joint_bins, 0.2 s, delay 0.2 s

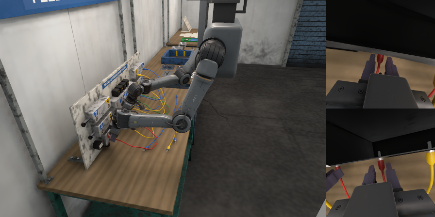R joints 31 -11 -43 65 -13 -71 61, 560 133 121, 38 16 -91, 0 -98 -17, 26. L joints 15 17 6 80 -62 -60 59, 561 301 84, 38 -16 -91, 0 -98 17, 26. Torso joints 593. Base. Camera 32 1247 871, 20 -85 -49, -97 -22 -2

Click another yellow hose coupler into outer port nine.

105 137 137 166 120 109 124 72 120 123 142 144 102 126 150 70 128 128 128 128
